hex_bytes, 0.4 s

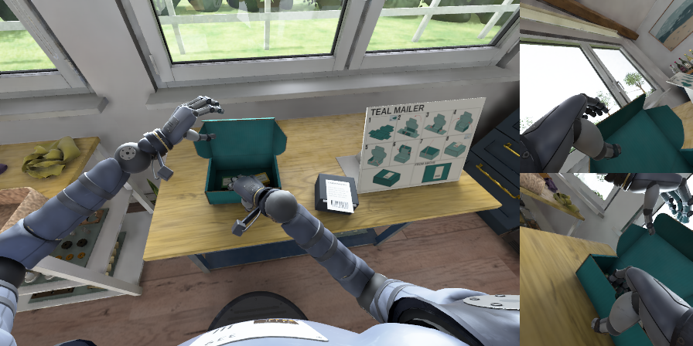R -64 525 324, -20 95 24, -60 -31 74, 64, tips 15 7 125, 21 86 125, 4 87 125, -12 87 121, -27 89 109. L -130 326 452, 62 50 60, -36 87 -35, 65, tips 15 -9 125, 21 -88 126, 4 -91 125, -12 -96 122, -27 -93 108. Base. Head -6 50. Camera 1333, 0 77 64, 100 0 0

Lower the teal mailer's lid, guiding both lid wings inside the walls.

7FE8047FD8008008005628008008007FC80780D8008008008008008008008008007FA7F87FB8008008005B28007DD7FD8018097FA80082A80080083D7FF80181A80A800800800800800
